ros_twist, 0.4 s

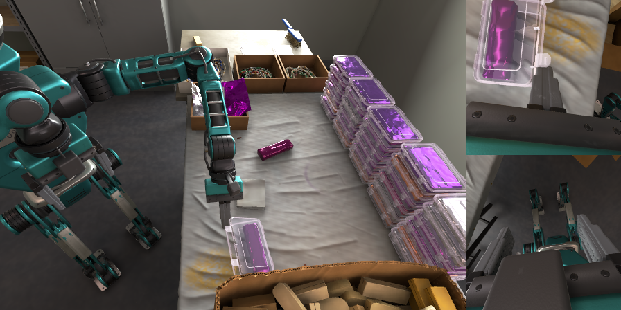R 346 20 275, 0 0 -100, 0 -100 0, 94. L 560 217 77, 43 -40 -81, -68 -74 0, 0. Camera 729 -4 698, -38 52 -77, 77 64 5

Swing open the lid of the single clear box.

right_twist: {linear: {x: 0.000, y: 0.000, z: 0.000}, angular: {x: 0.00, y: 0.00, z: 0.00}}
right_gripper: {position: 0.094}
left_twist: {linear: {x: 0.056, y: 0.055, z: 0.103}, angular: {x: 0.00, y: 0.00, z: 0.00}}
left_gripper: {position: 0.000}
